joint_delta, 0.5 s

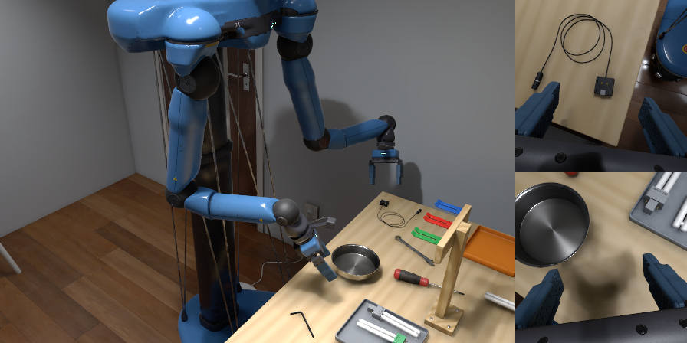R joints -18 -19 115 12 -64 155, 406 -63 96, 45 35 -82, 65 -76 3, 94. L joints 64 11 84 29 -109 35, 331 502 87, 30 -43 -85, -95 -13 -27, 94. Torso joints 751. Base. Camera 879 -978 972, -55 68 -49, 78 62 -1

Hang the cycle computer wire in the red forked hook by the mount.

L467571332476499526461 B500500500
